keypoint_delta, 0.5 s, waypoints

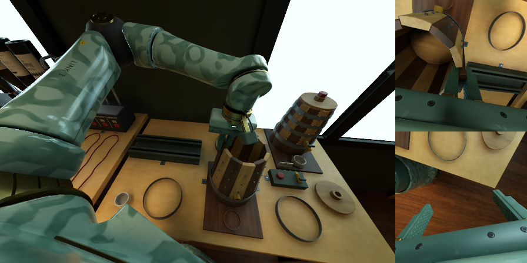R 457 303 6, 1 100 1, 91 -1 42, 110. L 78 322 256, -10 99 0, -99 -10 12, 10. Base. Head 29 45. Camera 593, 0 71 70, 100 0 0

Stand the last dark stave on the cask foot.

R500500500 L502517500511502497491500500 B500500500
